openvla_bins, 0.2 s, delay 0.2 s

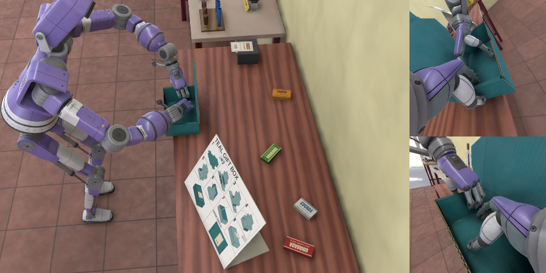R -131 -132 2130, -29 17 94, 74 -58 33, 68, tips 15 5 125, 21 89 125, 4 88 125, -15 89 122. L -122 -209 2175, 14 55 82, -37 -74 56, 23, tips 17 -26 123, 21 -61 123, 4 -67 123, -12 -74 121. Base. Camera 2399, -2 -62 -79

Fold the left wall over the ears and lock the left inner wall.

128 128 128 128 128 128 181 128 128 128 128 128 128 128 128 128 130 127 129 129 126 130 130 136 140 17 128 128 128 128 128 128 128 128 128 128 130 127 128 128 128
